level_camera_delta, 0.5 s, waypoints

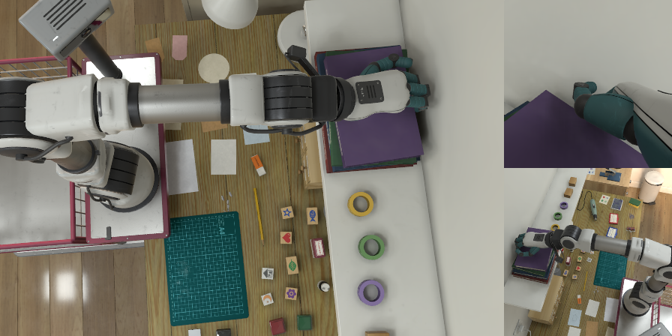R 237 779 247, 45 89 7, 88 -45 13, 0, tips 52 88 73, 21 83 125, 4 83 125, -12 84 122. Camera 1376, 0 99 16, 100 0 0

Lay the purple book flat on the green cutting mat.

R467500495500499500500t500500500m500500500r500498500
